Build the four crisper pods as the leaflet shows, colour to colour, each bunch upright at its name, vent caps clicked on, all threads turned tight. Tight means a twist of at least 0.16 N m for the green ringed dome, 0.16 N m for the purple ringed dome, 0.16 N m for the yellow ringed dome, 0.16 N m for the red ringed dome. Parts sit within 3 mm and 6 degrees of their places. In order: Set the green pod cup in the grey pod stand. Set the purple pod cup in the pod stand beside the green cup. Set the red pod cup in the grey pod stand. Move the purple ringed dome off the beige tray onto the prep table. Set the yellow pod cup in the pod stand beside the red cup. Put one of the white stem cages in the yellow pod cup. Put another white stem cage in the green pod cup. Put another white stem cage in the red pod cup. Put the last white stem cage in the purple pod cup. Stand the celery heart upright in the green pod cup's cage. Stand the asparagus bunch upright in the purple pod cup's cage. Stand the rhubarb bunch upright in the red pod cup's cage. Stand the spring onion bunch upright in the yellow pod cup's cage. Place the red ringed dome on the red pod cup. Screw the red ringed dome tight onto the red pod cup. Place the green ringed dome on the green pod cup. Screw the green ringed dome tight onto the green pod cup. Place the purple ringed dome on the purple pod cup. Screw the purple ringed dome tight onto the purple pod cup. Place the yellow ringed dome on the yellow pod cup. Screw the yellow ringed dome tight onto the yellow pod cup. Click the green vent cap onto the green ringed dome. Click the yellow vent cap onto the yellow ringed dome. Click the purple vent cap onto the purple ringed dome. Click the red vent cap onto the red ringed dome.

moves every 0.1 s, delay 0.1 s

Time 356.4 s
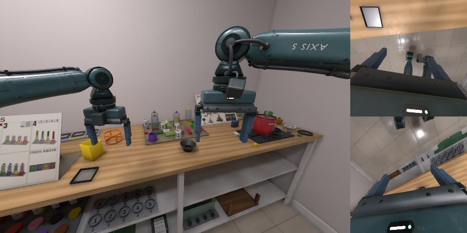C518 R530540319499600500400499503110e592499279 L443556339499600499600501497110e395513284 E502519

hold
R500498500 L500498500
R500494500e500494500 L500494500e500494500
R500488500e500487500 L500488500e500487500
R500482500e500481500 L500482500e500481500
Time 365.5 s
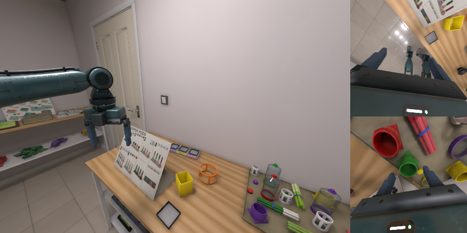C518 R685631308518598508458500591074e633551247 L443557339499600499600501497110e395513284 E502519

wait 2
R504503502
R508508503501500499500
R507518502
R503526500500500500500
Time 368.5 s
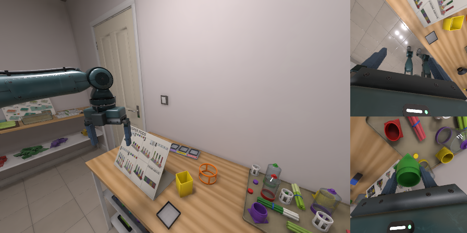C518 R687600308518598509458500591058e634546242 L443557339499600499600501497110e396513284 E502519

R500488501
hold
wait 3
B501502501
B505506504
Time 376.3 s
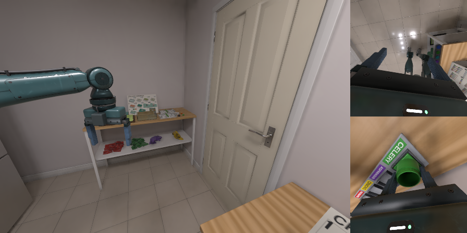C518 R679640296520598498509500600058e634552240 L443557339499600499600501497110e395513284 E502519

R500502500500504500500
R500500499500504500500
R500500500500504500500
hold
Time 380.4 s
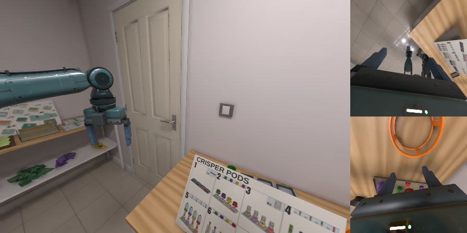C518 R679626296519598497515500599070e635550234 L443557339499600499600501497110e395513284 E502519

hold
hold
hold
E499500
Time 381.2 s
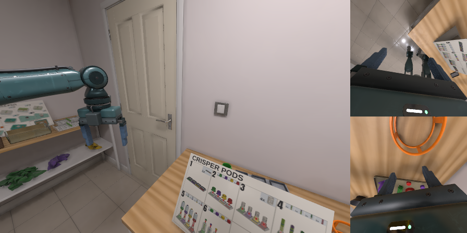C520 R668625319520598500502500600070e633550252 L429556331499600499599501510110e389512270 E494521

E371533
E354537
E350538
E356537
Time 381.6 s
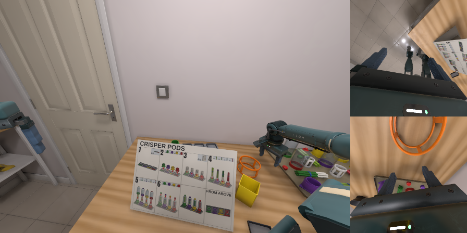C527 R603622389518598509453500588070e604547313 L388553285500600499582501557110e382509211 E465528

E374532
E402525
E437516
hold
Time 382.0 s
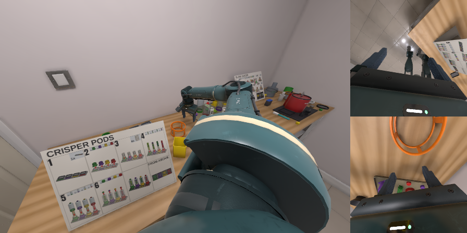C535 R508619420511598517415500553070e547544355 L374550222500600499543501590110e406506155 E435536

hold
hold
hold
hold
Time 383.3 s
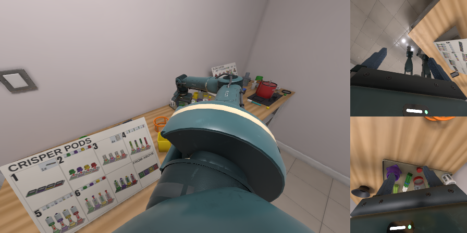C536 R523613426508598518410500543075e553544352 L375550212500600499536501593110e412506149 E431537

R551515510500498500500e512506493
R544521509e506506495
R530523506500499500500e500503499
R514521503
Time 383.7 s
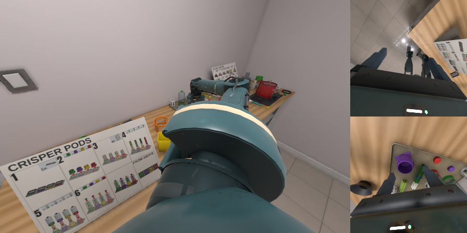C536 R539621429507598518409499541075e556547350 L375549213500600499536501593110e412506149 E431537

R505514501
R501506500
R500502500
hold
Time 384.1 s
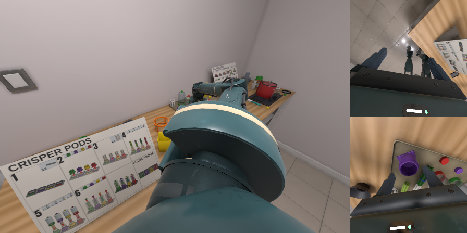C536 R540625430508598518409500541075e554547351 L375550212500600499536501593110e412506149 E431537

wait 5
R499500500
hold
hold
hold
R501504502
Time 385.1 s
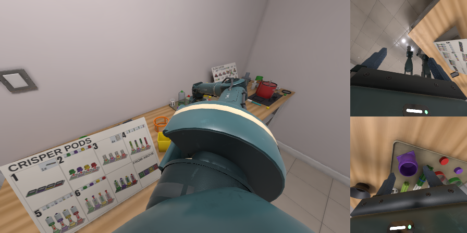C536 R540625430508598518409500541075e554547351 L375550212500600499536501593110e412506149 E431537

R501510504500500499500
R501518504
R501524502e482496509
R501521500e483496508
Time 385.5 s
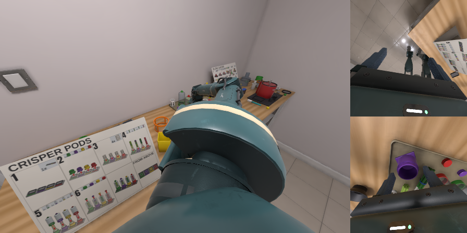C536 R540633431509598518409500541075e548546354 L375549212500600499536501593110e412505149 E431537

R501514499
R500506500
hold
hold
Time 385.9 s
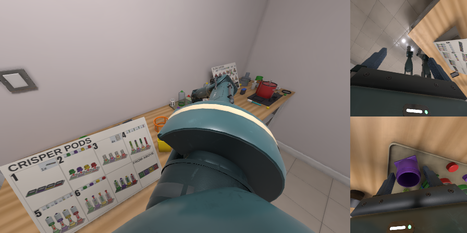C536 R540636431508598518409500541075e545545356 L375549212500600499536501593110e412506149 E431537

R500500500500500500487
hold
hold
hold
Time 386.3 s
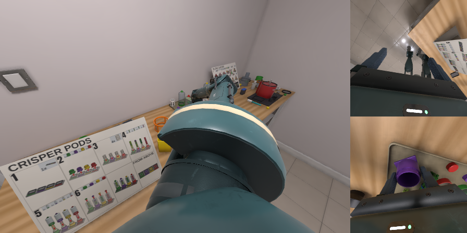C536 R540636431508598518409500541062e545545356 L375549212500600499536501593110e412506149 E431537

R500500500500500500491
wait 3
R500500500500500500494
hold
hold
R500499500
R500497500e502497501
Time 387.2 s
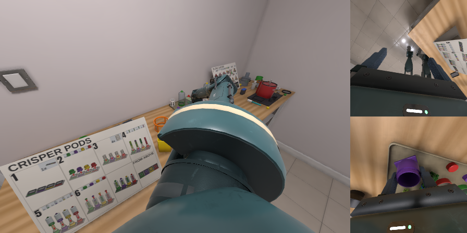C536 R540636431508598518409500541057e545545356 L375549212500600499536501593110e412506149 E431537

R500490500e507495498
R500480500e513494495
R499465500
R499455500
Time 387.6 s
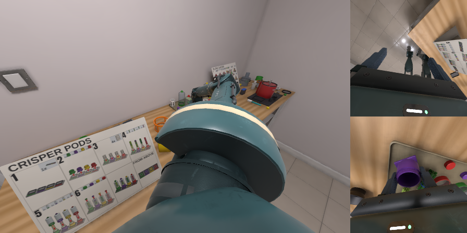C536 R540630431508598518409500541057e550543353 L375550212500600499536501593110e412506149 E431537

R501460500
R501473500
R500487500
hold
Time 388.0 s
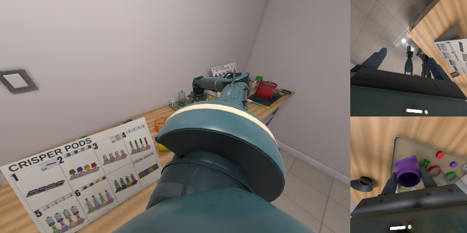C536 R540614431508598518409500541057e555542351 L375550212500600499536501593110e412506149 E431537

hold
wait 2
B500500501
B500500507
B500500519
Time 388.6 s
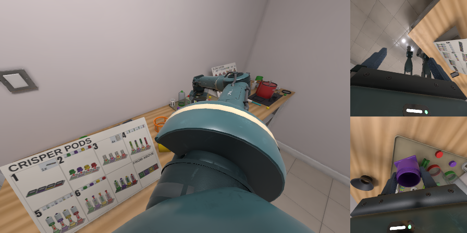C536 R540615431508598518409500541057e554542351 L375550212500600499536501593110e412506148 E431537

B500499533
B500499545
B501498556
B501498564
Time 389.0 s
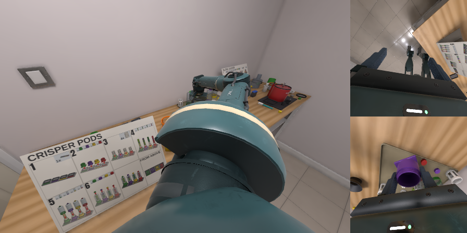C536 R540615431508598518409500541057e552542352 L375550212500600499536501593110e414506147 E431537

B501498571
B500498575
B500498576
B500498573
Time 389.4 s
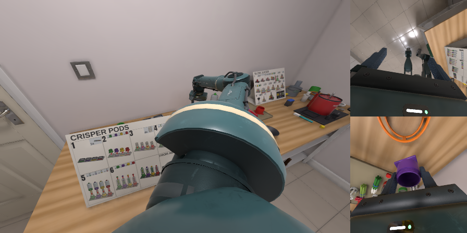C536 R540615431508598518409500541057e555542351 L375550212500600499536501593110e412506149 E431537

B501498570
B501498563
B501499555
B500499544
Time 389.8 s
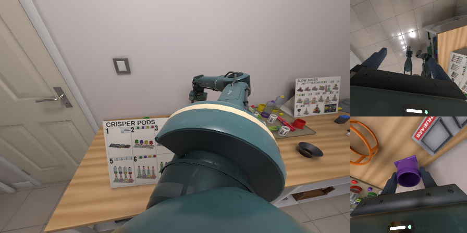C536 R540615431509598518409500541057e553542352 L375550212500600499536501593110e413506147 E431537

B500499532
B500499518
hold
hold
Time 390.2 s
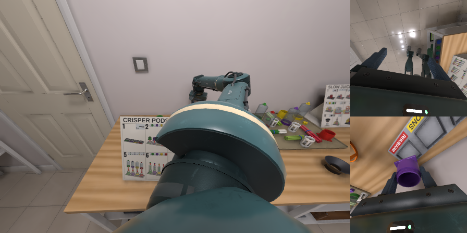C536 R540615431509598518409500541057e555542351 L375550212500600499536501593110e412506149 E431537

hold
hold
hold
R497491500500499500500
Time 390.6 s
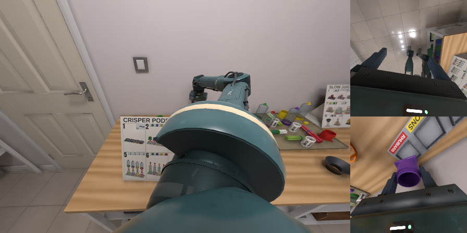C536 R540614431508598518409500541057e555542351 L375550212500600499536501593110e412506149 E431537

R491483499500498500500
R475482496500493500500
R457486494500487500500
R445496492500484500500
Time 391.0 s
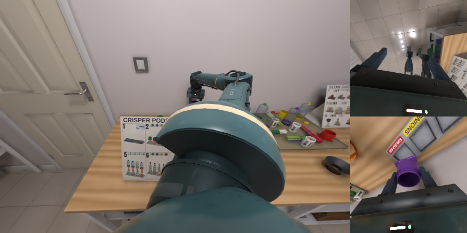C536 R530608429506598519405500531057e555541351 L375550212500600499536501593110e412506149 E431537

R441507492500483500500
R441515492500483500500
R443519492500484500500
R450526492500486501500
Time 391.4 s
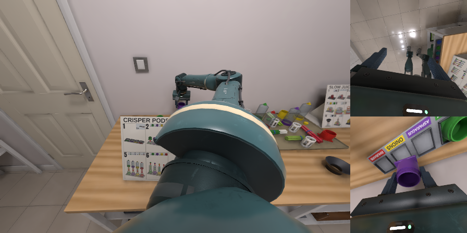C536 R505613426502598520400501507057e546542355 L375550212500600499536501593110e412506149 E431537

R460531493500488501500
R477527496500493500500
R490519499500497500500
R499511500
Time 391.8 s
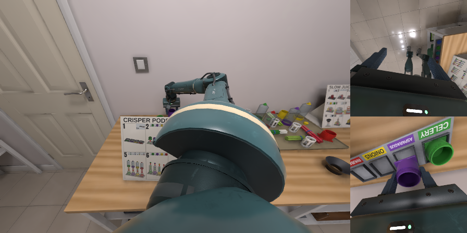C536 R493624424499598520400500495057e538544358 L375550212500600499536501593110e412506149 E431537

R500506500
hold
hold
R501500500
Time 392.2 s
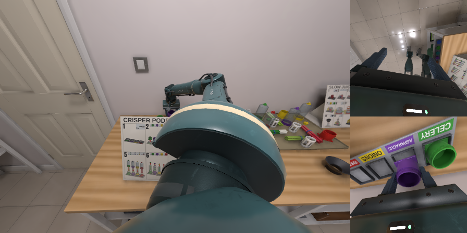C536 R493626424499598520400500495057e537544358 L375550212500600499536501593110e412506149 E431537

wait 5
R501499500
hold
hold
hold
R502506498
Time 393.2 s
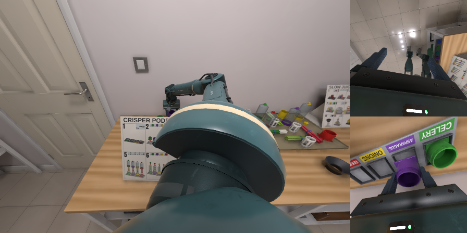C536 R494626424499598520400500495057e538544358 L375550212500600499536501593110e412506149 E431537

R504511497500501500500
R503513498
R501512499
R500511500
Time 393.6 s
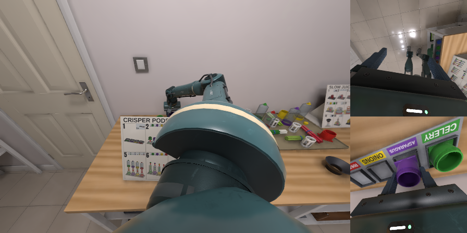C536 R495630423499598520400500496057e537545358 L375550212500600499536501593110e412506149 E431537

R500510500
R501507500500502500500
R501502500500503500500
R501500500500504500500
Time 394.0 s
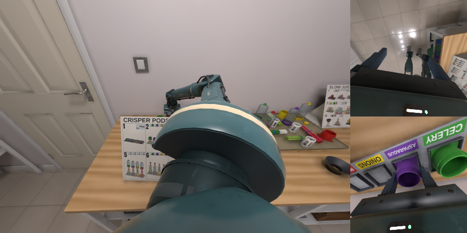C536 R494634423499598520400500498057e536546359 L375550212500600499536501593110e412506149 E431537

R501500500500504500500
hold
hold
R501500500500502499513
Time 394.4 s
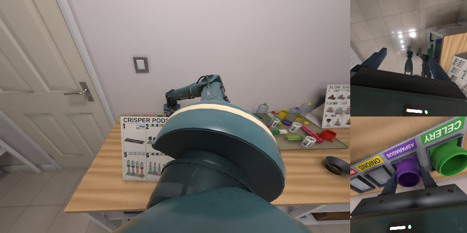C536 R494634423499598520400499501057e535546359 L375550212500600499536501593110e412506149 E431537

hold
hold
R500500500500500500500
R500498500
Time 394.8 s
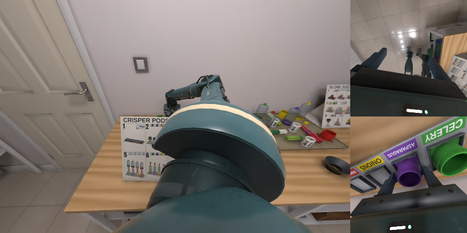C536 R495634423500598520400500502070e535546359 L375550212500600499536501593110e412506149 E431537

R500490500
R499479500
R499463500
R500449500
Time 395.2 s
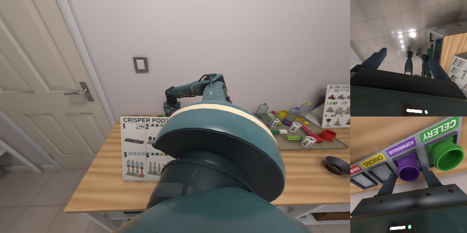C536 R495622423500598520400500502070e539544358 L375550212500600499536501593110e412506149 E431537

R500442500
R500444501
R500457501
R500472500
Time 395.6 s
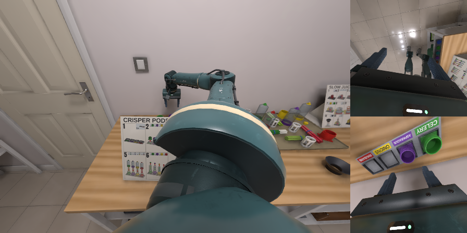C536 R495602423500598520400500502070e544541356 L375550212500600499536501593110e412506149 E431537

R500487500
hold
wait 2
R500500500
B499500499
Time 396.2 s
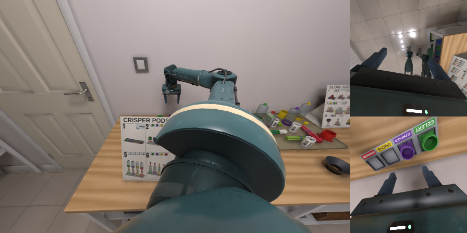C536 R495599423500598520400500502070e544541356 L375550212500600499536501593110e412506149 E431537

B491499491
B478497478
B468497470
B471497473
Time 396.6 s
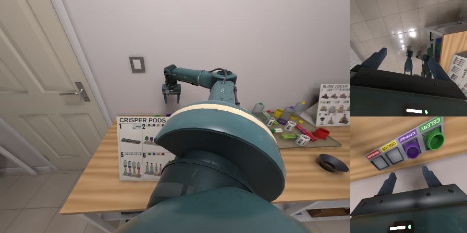C536 R495599423501598520400500502070e548541355 L375550212501600499536501593110e413506149 E431537

B484498485
B491496490
B487490482
B475482468
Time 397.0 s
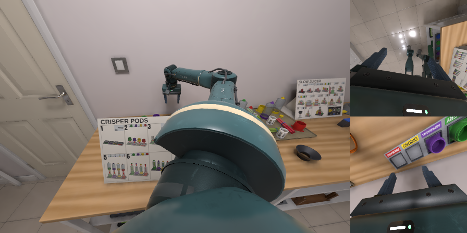C536 R495599423501598520400500502070e548541356 L375550212501600499536500593110e413506150 E431537

B464475456
B457472449
B456471447
B458473450
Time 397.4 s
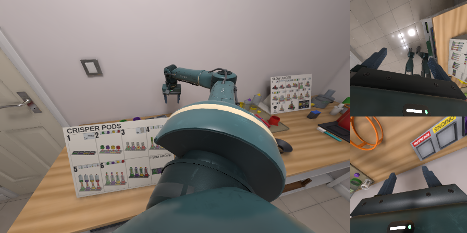C536 R495599423500598520400500502070e544541356 L375550212500600499536501593110e412506149 E431537

B464476456
B473482467
B484489480
B494496492
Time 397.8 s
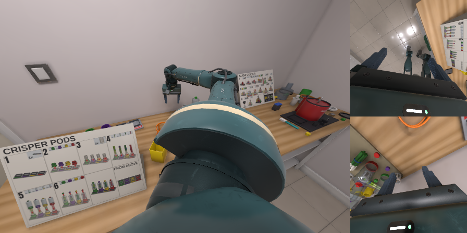C536 R494599423500598520400499502070e545541356 L375549212500600499536501593110e411506149 E431537

B496495493
B491489485
B483481474
B477474466
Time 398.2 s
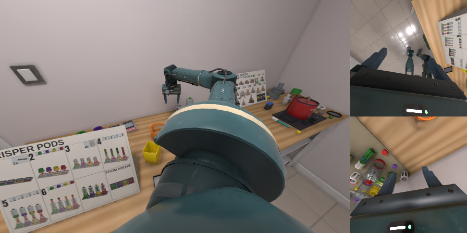C536 R495599423501598520400500502070e545541356 L375550213501600499536500593110e412506149 E431537

B474470460
B472468458
B471468457
B473469459
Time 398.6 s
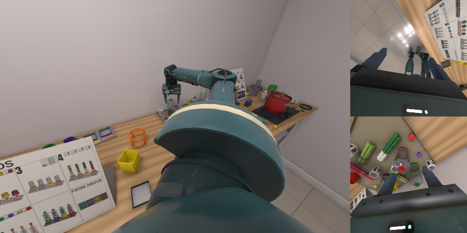C536 R495599423500598520400500502070e549541356 L375550212500600499536501593110e413506151 E431537

B476473463
B480478470
B485484478
B492490487
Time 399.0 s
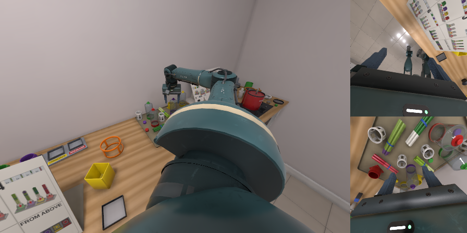C536 R495599423500598520400500502070e544541356 L375549212500600499536501593110e411506149 E431537

hold
hold
hold
hold
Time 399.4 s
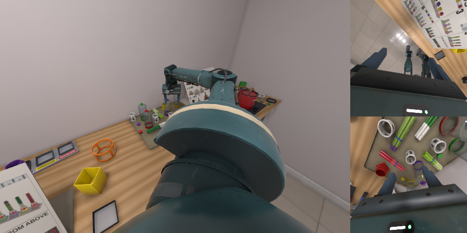C536 R495599423500598520400500502070e544541356 L375550212500600499536501593110e412506149 E431537

hold
hold
hold
R503493501500501500500
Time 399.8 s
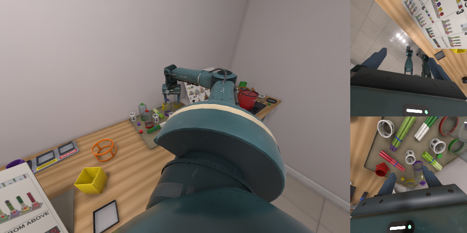C536 R495599423500598520400500502070e544541356 L375550212500600499536501593110e412506149 E431537

R509488504501503500500
R524491511503507500500
R539501517504510499504
R548511521505512499500
